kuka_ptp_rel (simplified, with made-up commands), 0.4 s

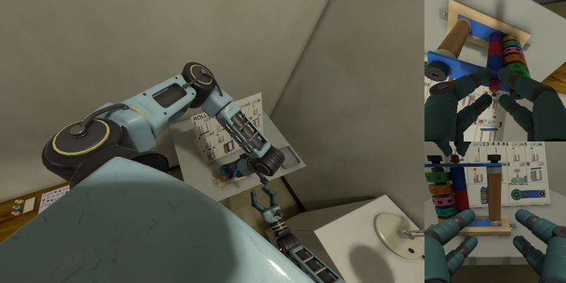R joints 23 31 -95 61 -139 -52 -92, 369 -31 86, 50 86 -5, 86 -50 0, 46, tips 19 -31 131, 19 31 131, -19 31 131, -19 -31 131. L joints 81 18 -117 105 70 -87 85, 364 106 192, 7 38 -92, -99 15 -1, 5, tips 19 10 131, 19 -11 131, -19 -12 131, -19 12 131. Torso joints 860. Base. Head 39 58. Camera 107 43 786, 41 34 -85, 63 -77 0

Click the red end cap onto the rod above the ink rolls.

R: PTP_REL {A1 -0.01, A2 -0.13, A3 -0.02, A4 -0.24, A5 -0.03, A6 -0.10, A7 0.07}
R: GRIP(46.5)
L: PTP_REL {A1 -0.91, A2 10.23, A3 4.10, A4 3.73, A5 1.33, A6 7.82, A7 4.69}
L: GRIP(0.3)
L: SET_thumb({thumb_x 0.0, thumb_y -4.4, thumb_z 0.0})
L: SET_index({index_x 0.0, index_y 3.9, index_z 0.0})
L: SET_middle({middle_x 0.0, middle_y 5.2, middle_z 0.0})
L: SET_ring({ring_x 0.0, ring_y -4.2, ring_z 0.0})
